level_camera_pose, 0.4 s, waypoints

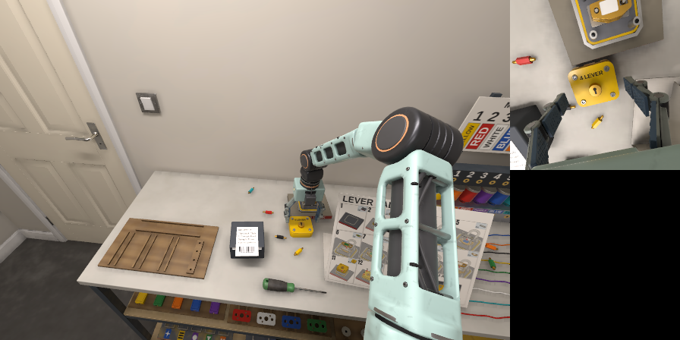R 181 704 566, 0 100 -1, 100 0 0, 102. Base. Camera 773, 0 63 77, 100 0 0
R545676392500600499600500500102 B500500500

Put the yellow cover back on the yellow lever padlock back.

R545685392500600500600500500102
